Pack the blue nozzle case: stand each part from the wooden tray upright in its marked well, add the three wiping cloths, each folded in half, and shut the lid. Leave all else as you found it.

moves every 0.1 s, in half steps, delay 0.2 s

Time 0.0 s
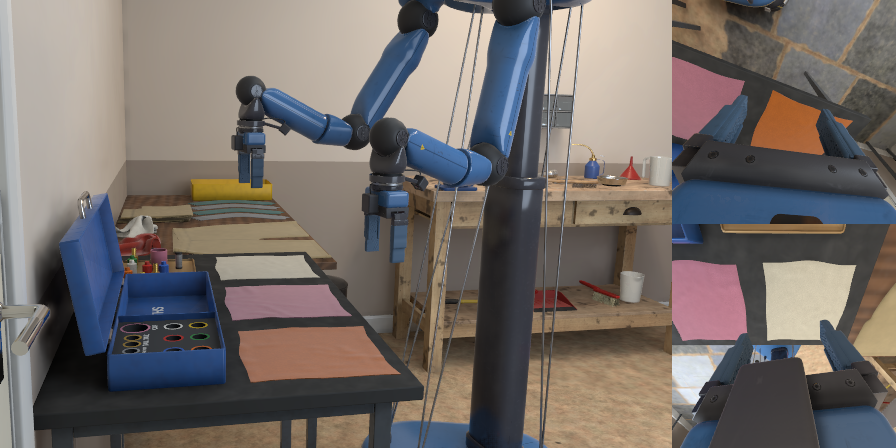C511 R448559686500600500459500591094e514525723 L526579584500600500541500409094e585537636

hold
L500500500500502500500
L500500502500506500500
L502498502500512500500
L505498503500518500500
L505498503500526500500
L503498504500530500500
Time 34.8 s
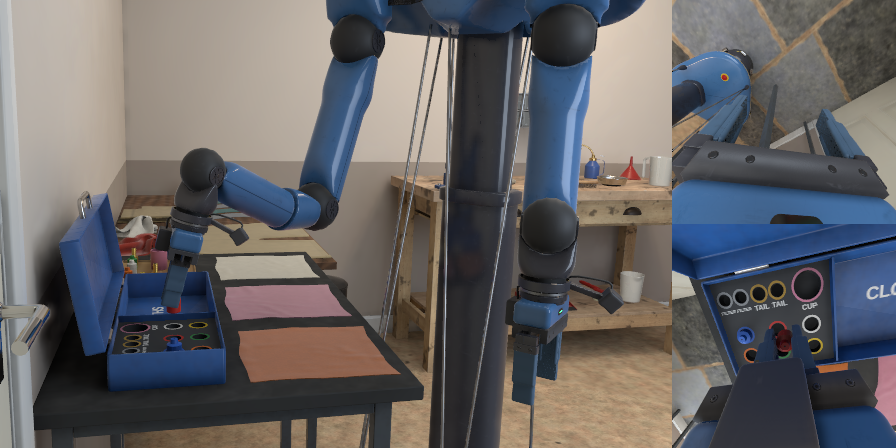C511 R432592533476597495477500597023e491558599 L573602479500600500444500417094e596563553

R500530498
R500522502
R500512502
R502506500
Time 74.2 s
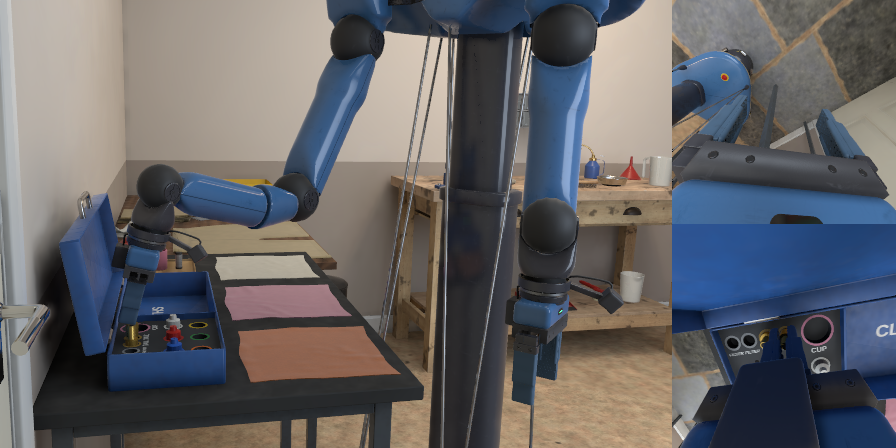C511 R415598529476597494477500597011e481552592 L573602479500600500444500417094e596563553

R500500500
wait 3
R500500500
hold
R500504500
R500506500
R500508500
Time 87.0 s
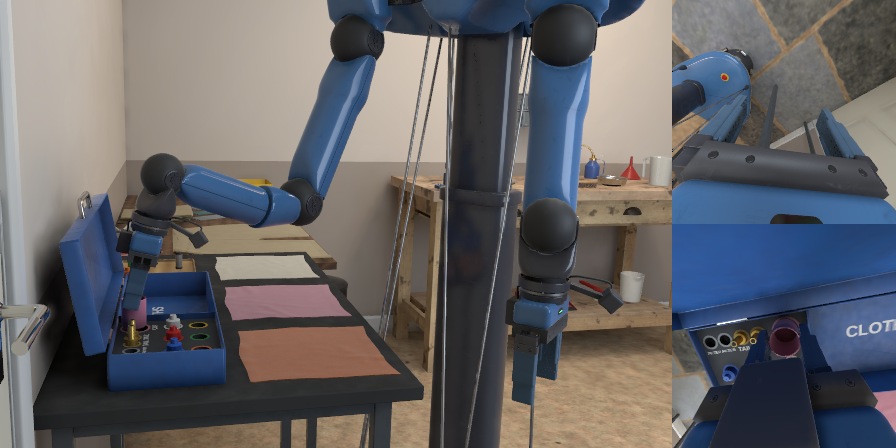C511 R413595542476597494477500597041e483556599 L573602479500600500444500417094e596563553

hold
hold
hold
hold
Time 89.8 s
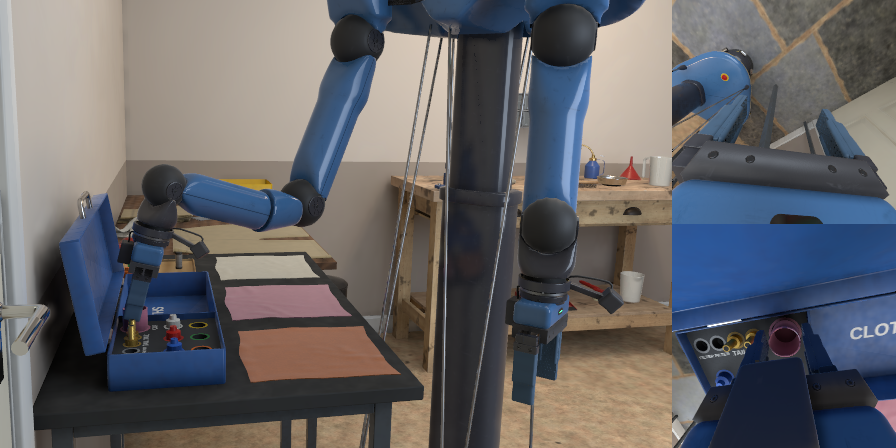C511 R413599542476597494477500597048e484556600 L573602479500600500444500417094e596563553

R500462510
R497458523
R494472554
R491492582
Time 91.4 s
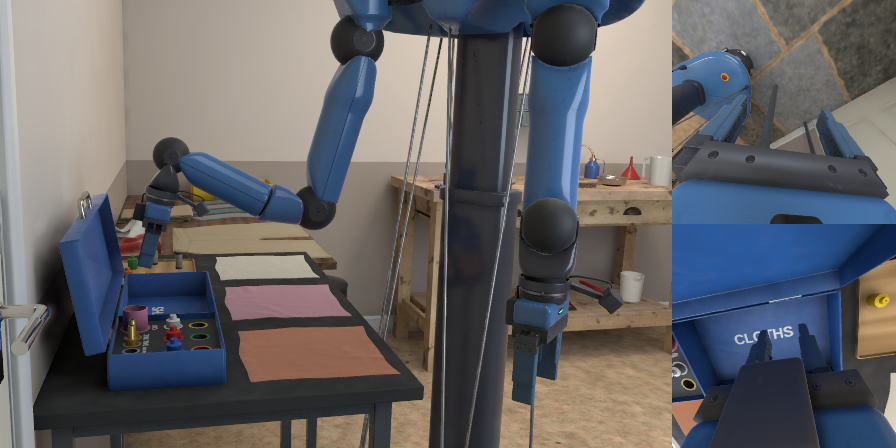C511 R402591605476597494477501597039e490562622 L573602479500600500444500417094e596563553

R476498603
R478500603502502500497
R477500601500502500497
R475500601500500500497
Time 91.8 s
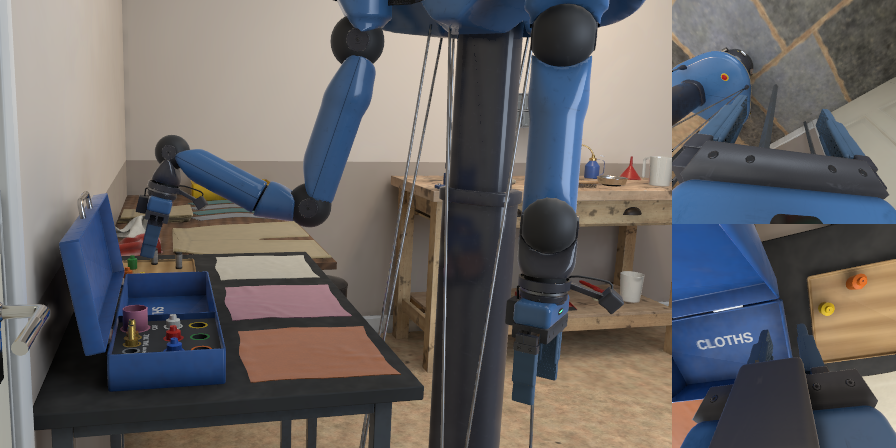C511 R397591627476597494476500597036e487561628 L573602479500600500444500417094e596563553

R475500601502500500497
R478500603502500500496
R477500601
R475500601
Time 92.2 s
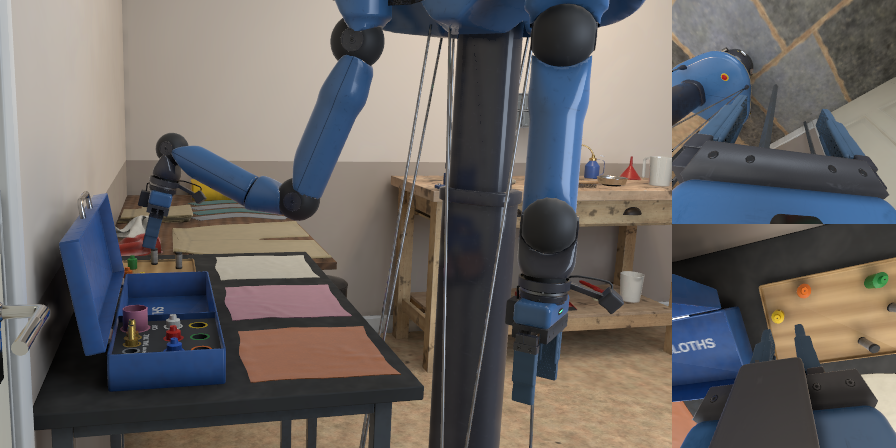C511 R392592650476597494477501597030e480558634 L573602479500600500444500417094e596563553

R475502601
R475502601
R475502599
R478504593
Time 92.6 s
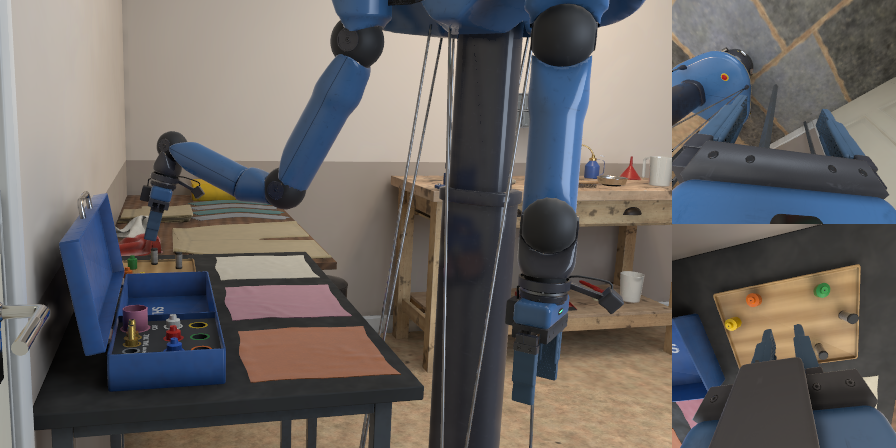C511 R387592673476597494476501597028e472553644 L573602479500600500444500417094e596563553

R482514580
R486526563
R491540536
R496548511
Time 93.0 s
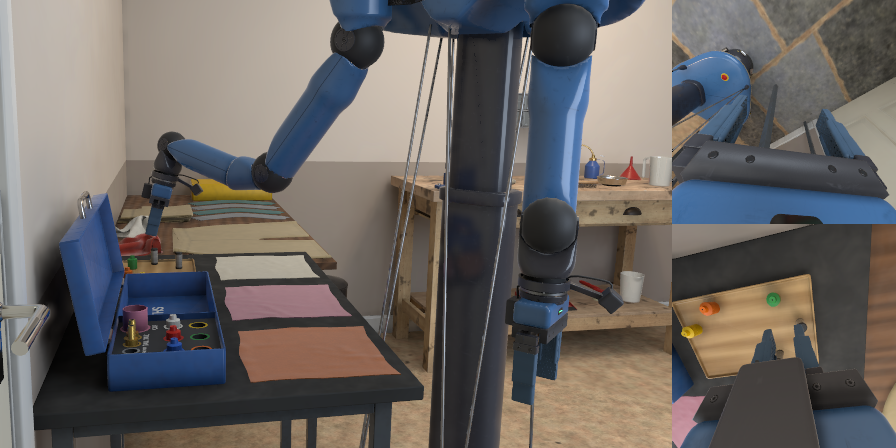C511 R382594693476597494476501597028e464546655 L573602479500600500444500417094e596563553

R498544500
R500534498
R500524498
R500514500
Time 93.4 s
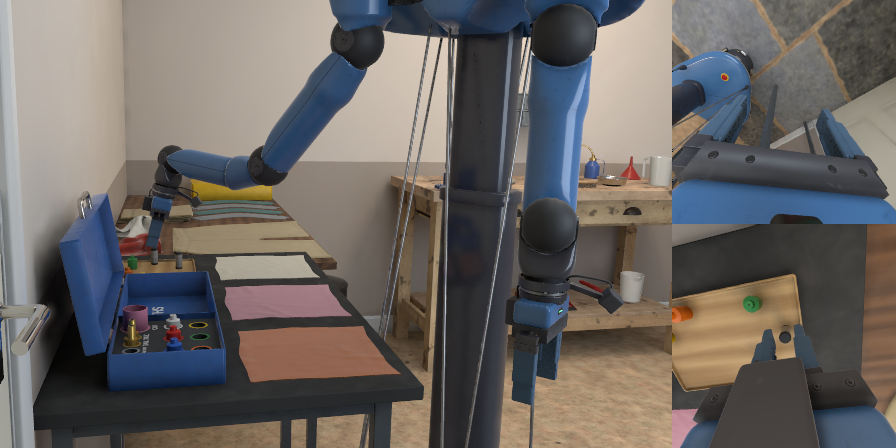C511 R381603698476597494477500597028e462543658 L573602479500600500444500417094e596563553

hold
hold
hold
R502500498500500500495
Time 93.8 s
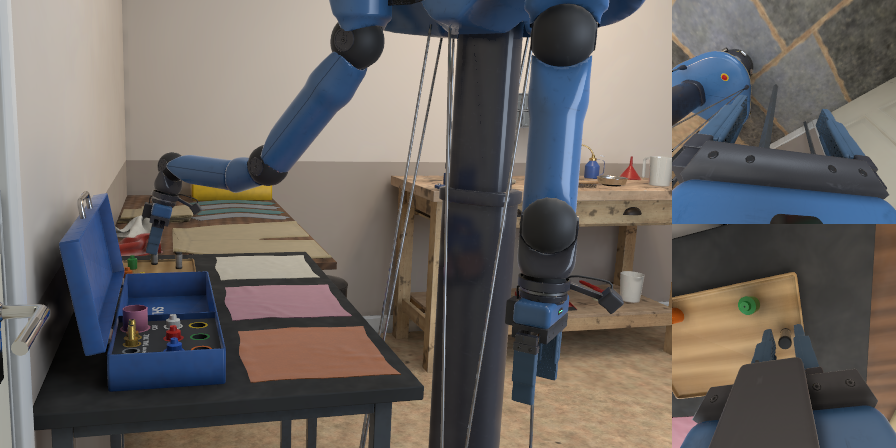C511 R381607698476597494477500597028e462543658 L573602479500600500444500417094e596563553

hold
R500500500
hold
R500500500500500500495
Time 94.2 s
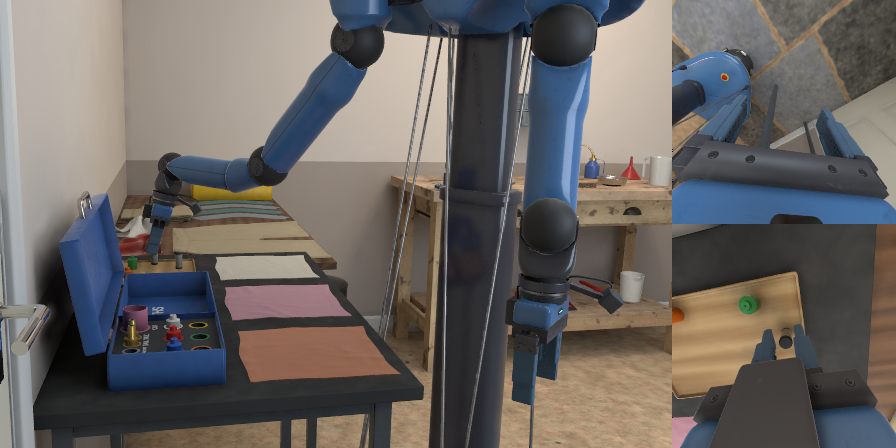C511 R381607698476597494477500597028e462543658 L573602479500600500444500417094e596563553

hold
R500500500500500500495
hold
hold
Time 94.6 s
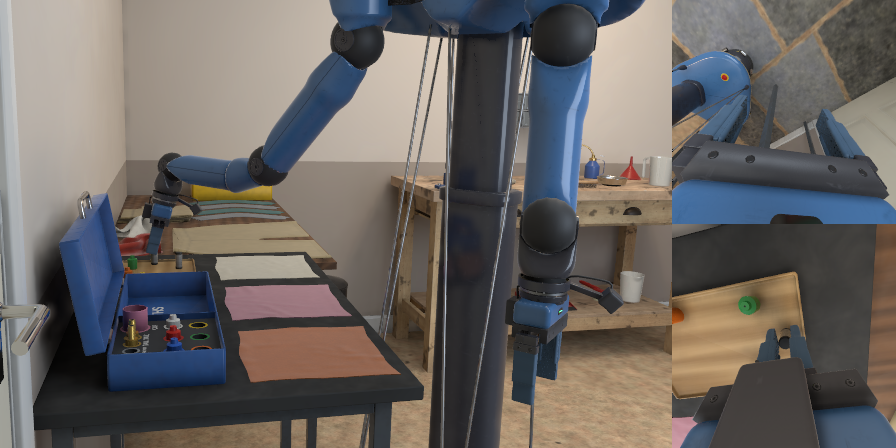C511 R381607698476597494477500597017e462543658 L573602479500600500444500417094e596563553

hold
R500488500500500500495
R500476500
R502460500
R502446498
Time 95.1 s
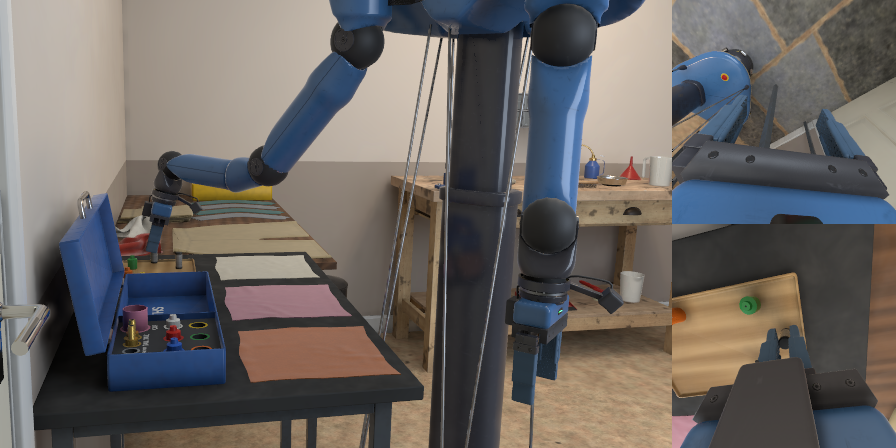C511 R381605698476597494477500597017e462543658 L573602479500600500444500417094e596563553

R502430490
R506424475
R513444443
R521470416
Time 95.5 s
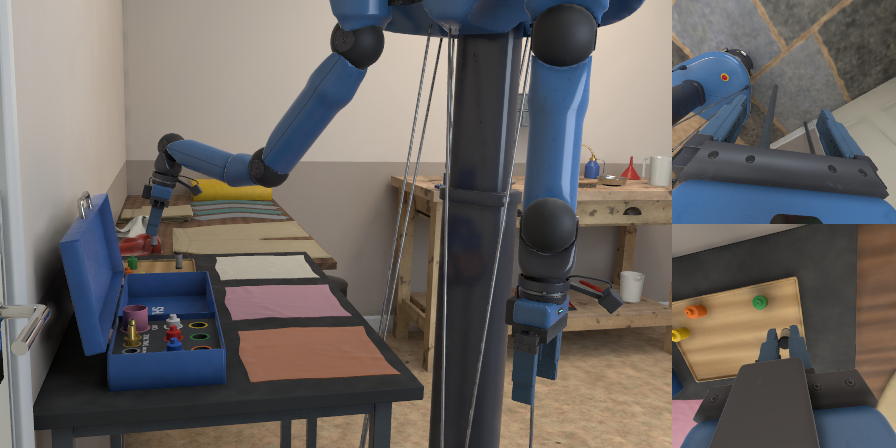C511 R381592696476597494477500597017e463544657 L573602479500600500444500417094e596563553

R525488403
R525494399
R524496397
R525496399
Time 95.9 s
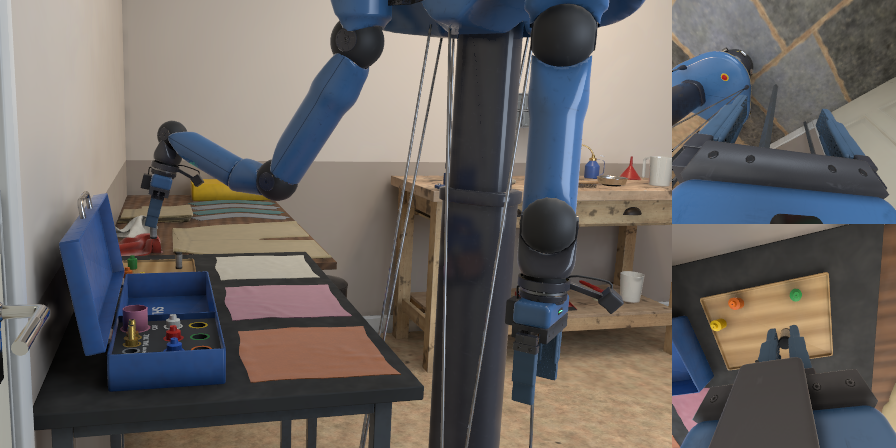C511 R386586678476597495477499597017e468550649 L573602479500600500444500417094e596563553

R523498399
R523498399
R525498399
R525500399
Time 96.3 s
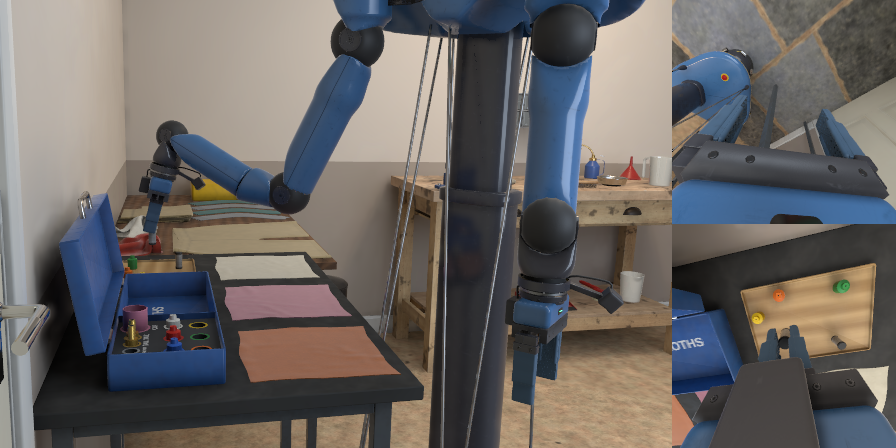C511 R391585656476597495477500597017e476556638 L573602479500600500444500417094e596563553

R523500401
R523500401
R523500401
R523500401
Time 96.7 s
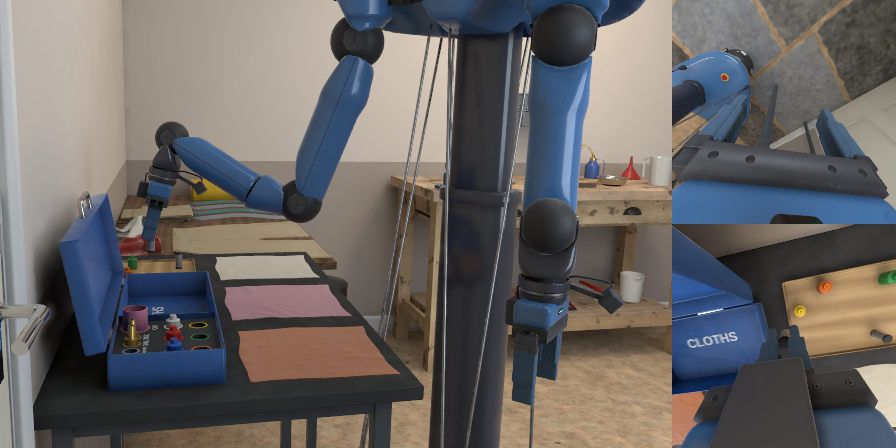C511 R396585636476597495477500597017e482560630 L573602479500600500444500417094e596563553

R523500399
R523500401
R523500401
R523500401
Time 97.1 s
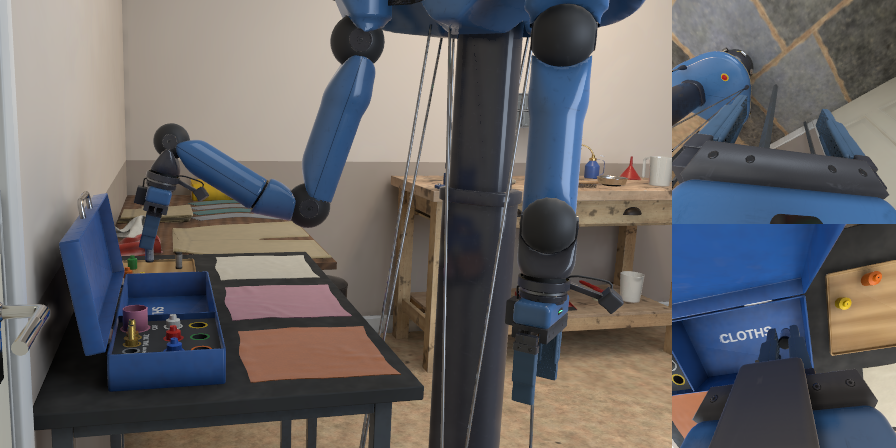C511 R401585611476597495477500597017e487561624 L573602479500600500444500417094e596563553

R523500399
R523500399
R523500401
R521500402
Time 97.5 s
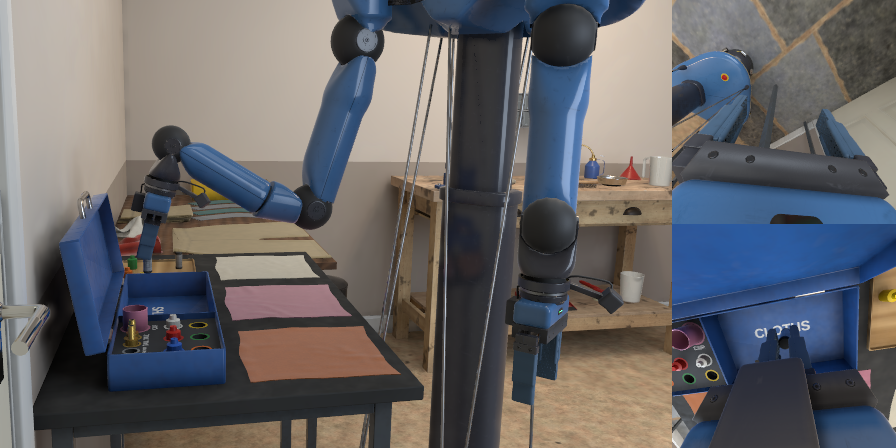C511 R406585588476597495477499597017e488561618 L573602479500600500444500417094e596563553

R521498402
R523498401
R523500401
R523500399
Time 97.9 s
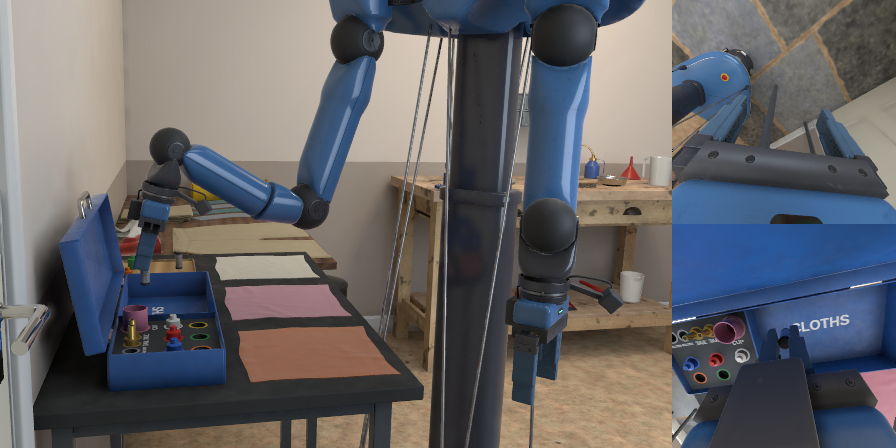C511 R411585566476597495477500597017e486560611 L573602479500600500444500417094e596563553

R523498401
R523498401
R521500402
R519502400
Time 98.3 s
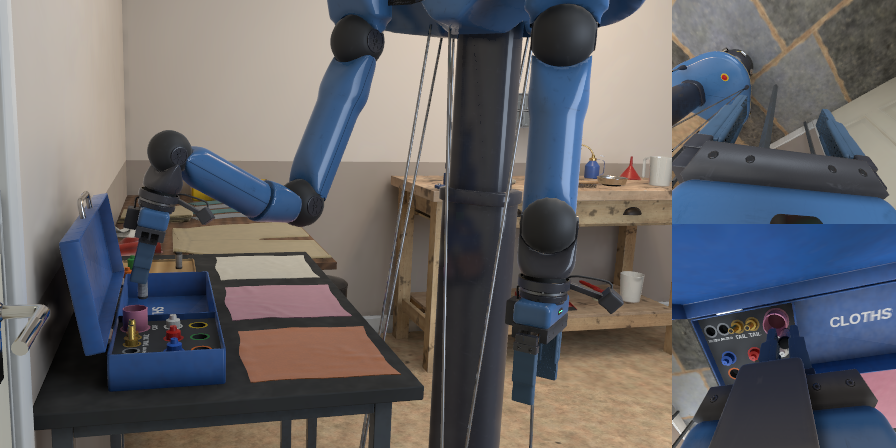C511 R416585544476597495477499597017e484556601 L573602479500600500444500417094e596563553

R515502402
R512502407
R509504416
R505510426
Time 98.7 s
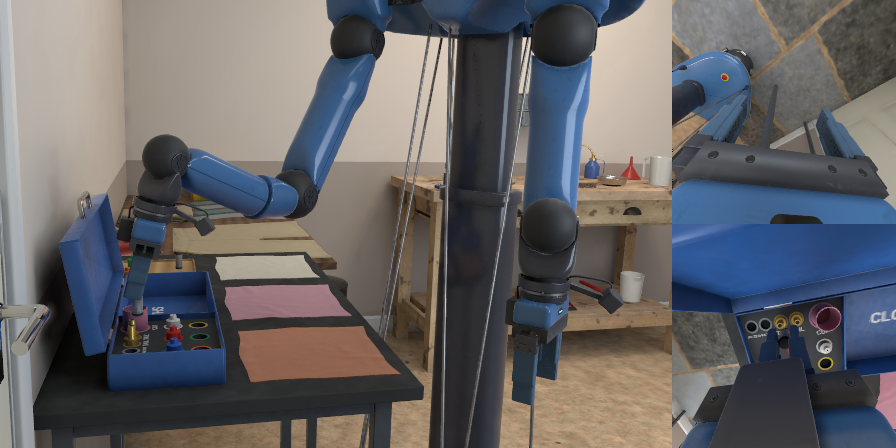C511 R419585522476597495477499597017e481550588 L573602479500600500444500417094e596563553

R502524447
R499536470
R498536488
R498530498
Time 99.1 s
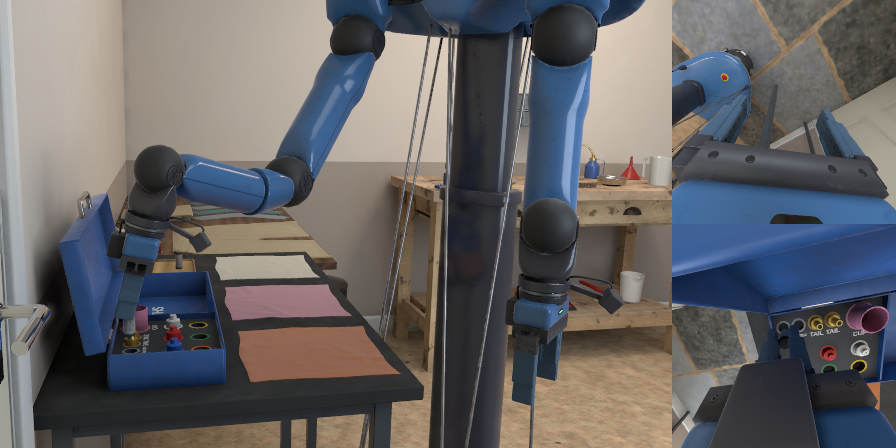C511 R421590507476597495477499597017e478543577 L573602479500600500444500417094e596563553

R500522502
R500514502
hold
hold
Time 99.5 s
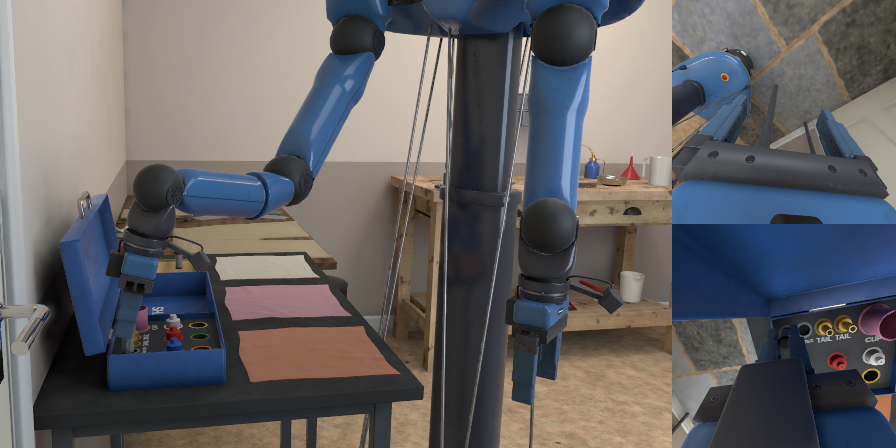C511 R420595506476597494477500597017e478542577 L573602479500600500444500417094e596563553

hold
R503500504
R503502504
R502502502
R500502502
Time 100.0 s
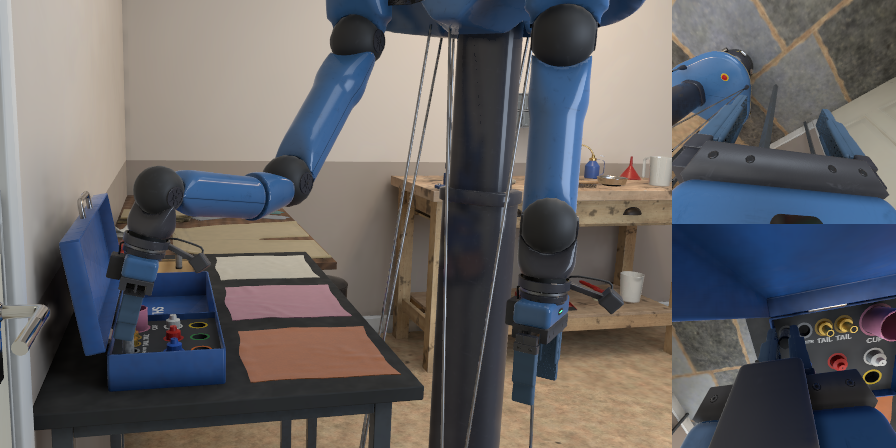C511 R421596507476597494477500597017e478542577 L573602479500600500444500417094e596563553

hold
hold
hold
R502500500
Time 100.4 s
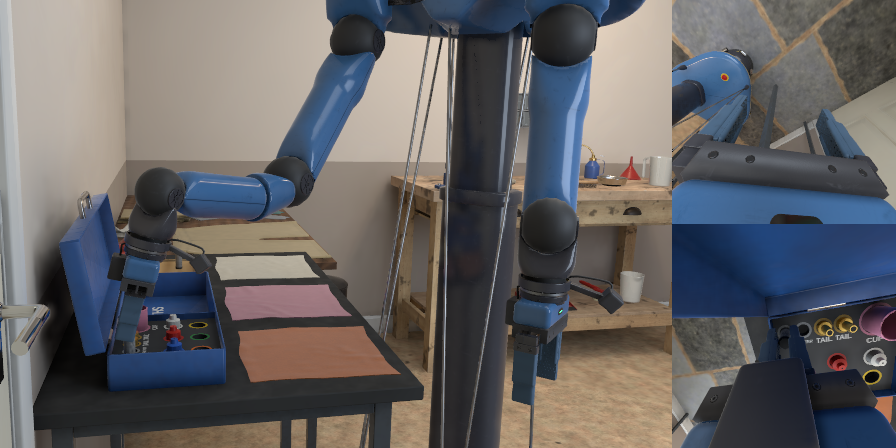C511 R421597507476597494477500597017e479543577 L573602479500600500444500417094e596563553

hold
R502502498
hold
R500504500
R500506500
R500510502
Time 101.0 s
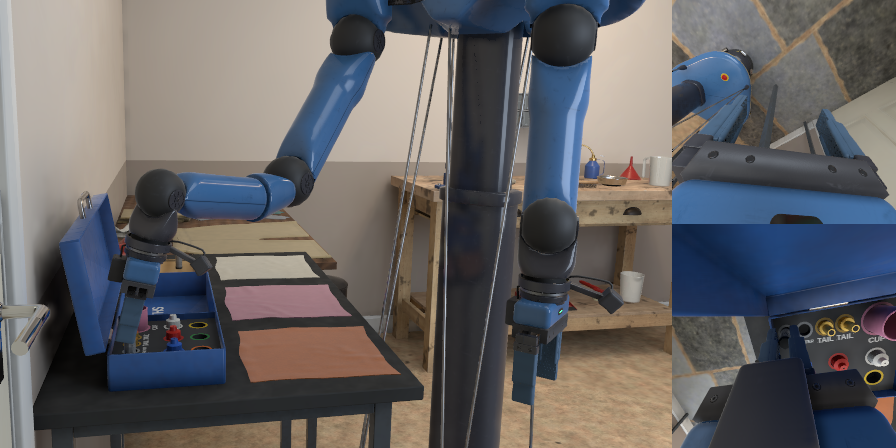C511 R421597507476597494477500597017e479543577 L573602479500600500444500417094e596563553

R500510500
R500508500
R500508500
R500506500
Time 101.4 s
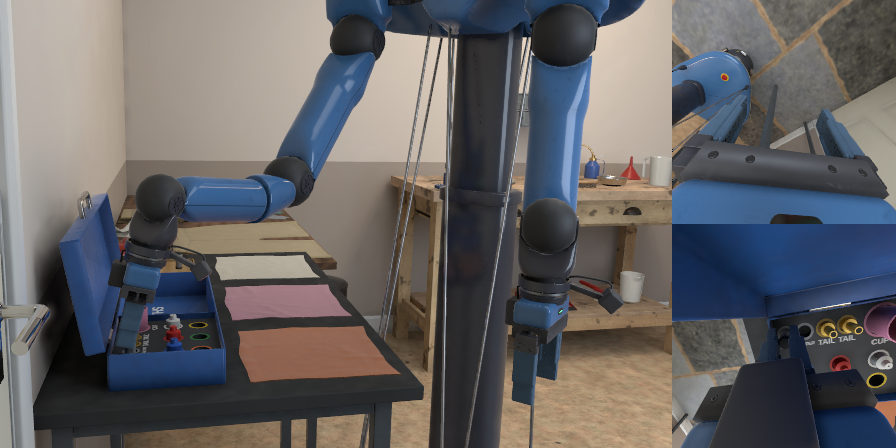C511 R421600507476597494477500597017e479543577 L573602479500600500444500417094e596563553

hold
hold
R500500500500500500510
R500500500500500500506
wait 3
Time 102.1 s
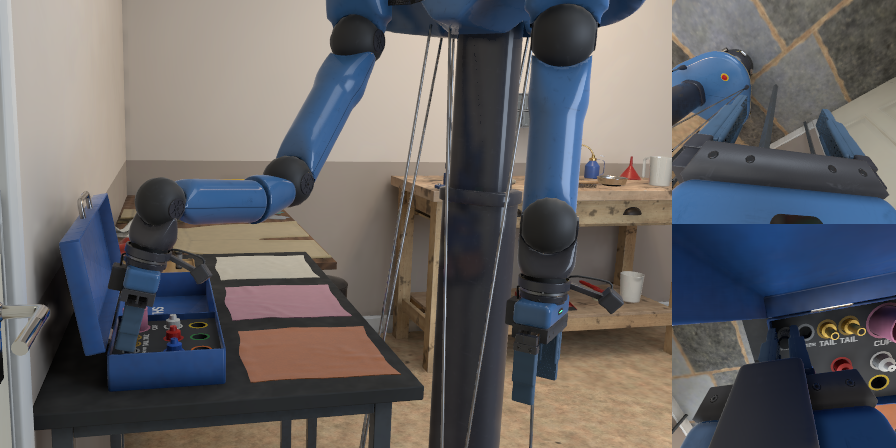C511 R421601507476597494477500597017e479542577 L573602479500600500444500417094e596563553

hold
hold
hold
R500488502
R500476502
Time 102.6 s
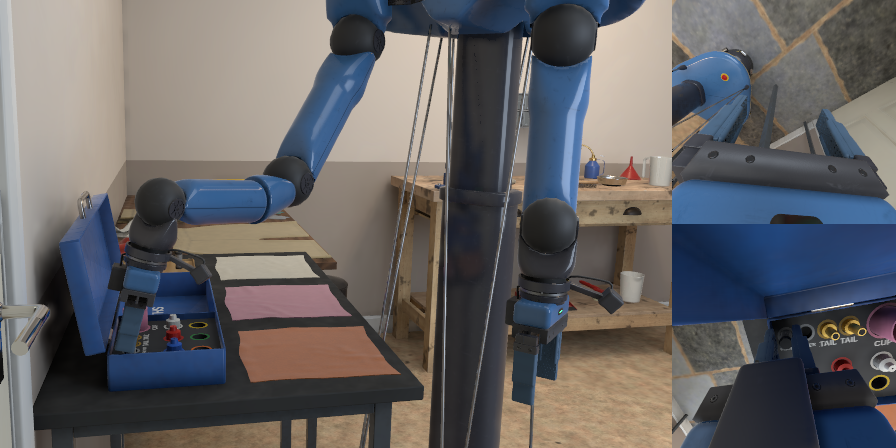C511 R421601507476597494477500597023e479542577 L573602479500600500444500417094e596563553

R501462508
R499454520
R496466551
R495486582
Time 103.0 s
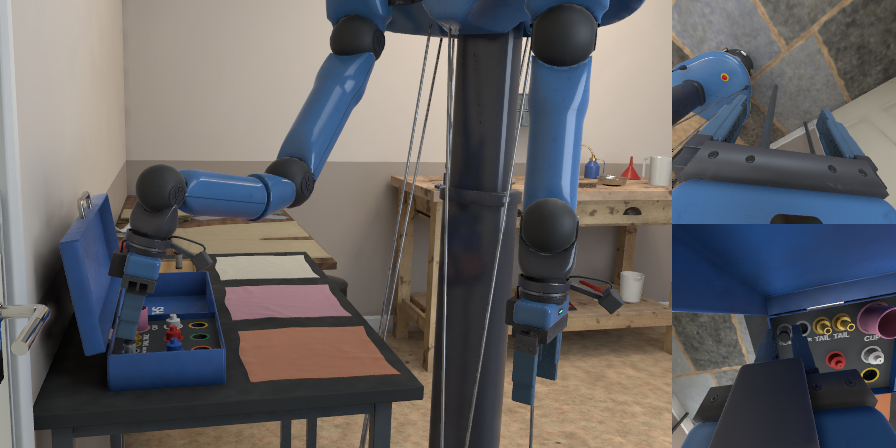C511 R421594508476597494477500597023e479543578 L573602479500600500444500417094e596563553

R493498598
R492500604
R492500606
R492502606
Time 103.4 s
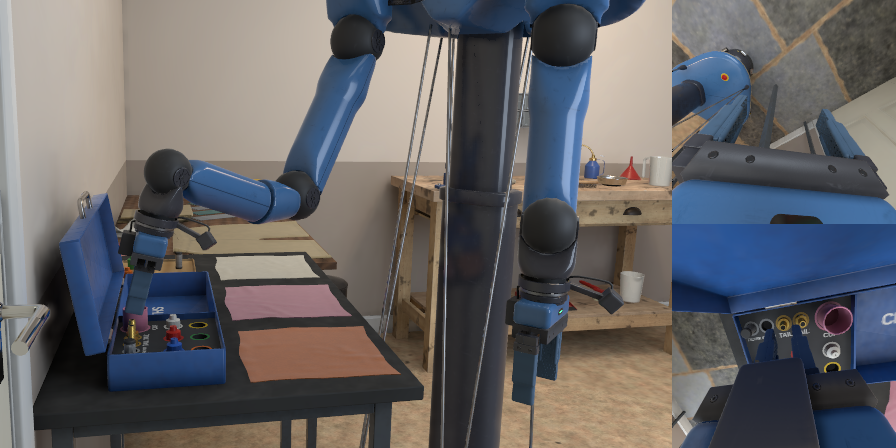C511 R420591526476597494477500597023e482551589 L573602479500600500444500417094e596563553

R490502607
R490500607502500502503
R490500605
R490502605
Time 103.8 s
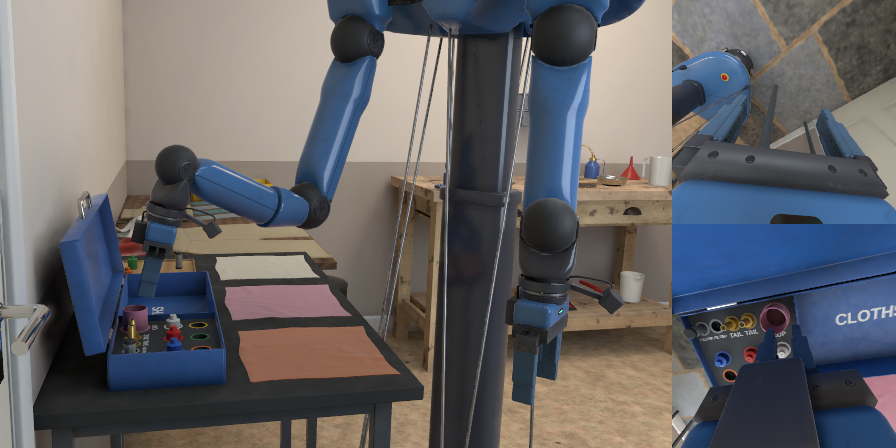C511 R418591550476597494477500597023e487558603 L573602479500600500444500417094e596563553

R490502607
R490500607500502500500
R490500605
R490500605
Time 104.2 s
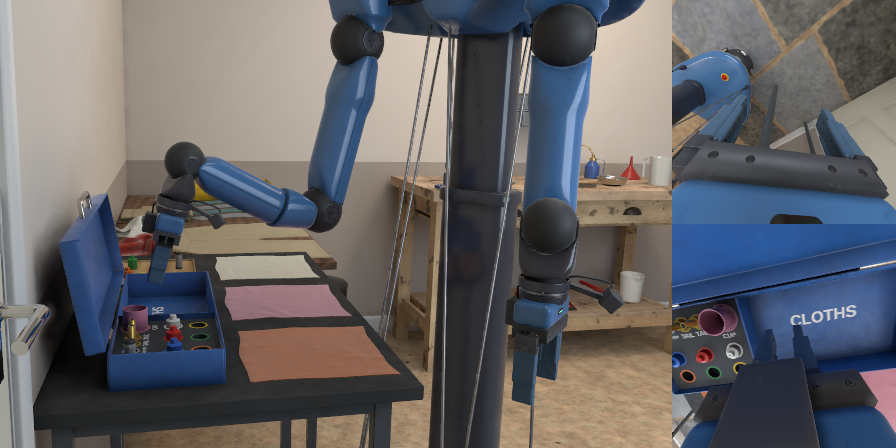C511 R416591573476597494477500597026e493562615 L573602479500600500444500417094e596563553

R492500604
R492500604
R490500605
R490500605502500500503
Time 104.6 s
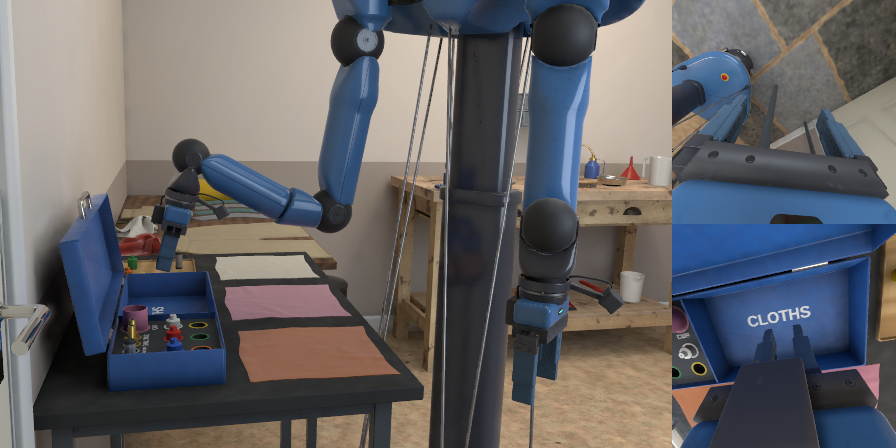C511 R414591597476597494477501597026e499563622 L573602479500600500444500417094e596563553

R490500605
R490500605
R490500607
R488500605
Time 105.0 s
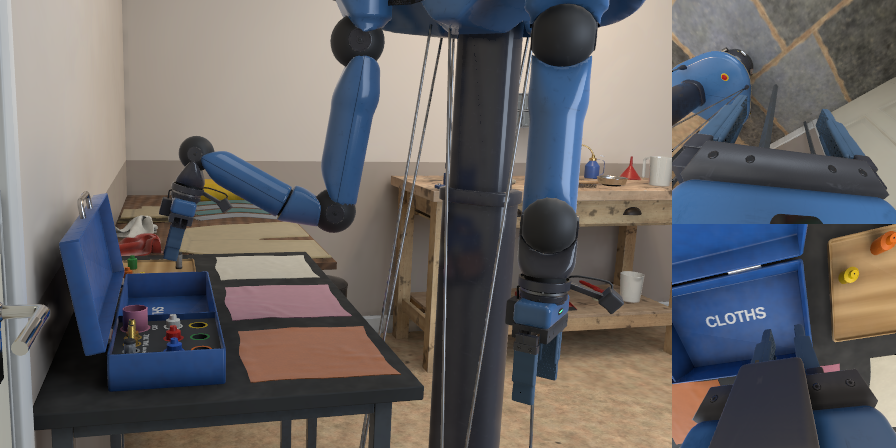C511 R412591620476597494477500597029e501564626 L573602479500600500444500417094e596563553

R488500605
R486500605
R484500606
R482500604
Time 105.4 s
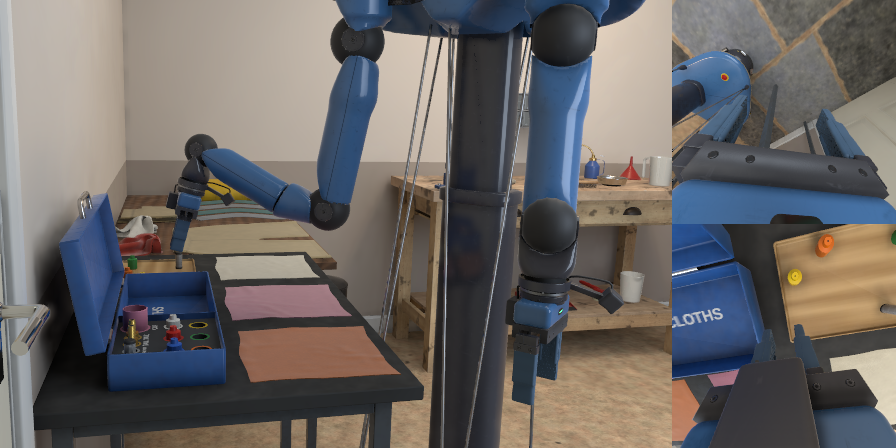C511 R410591643476597494477500597029e498563629 L573602479500600500444500417094e596563553

R478502603
R476502603
R475502601
R476504595
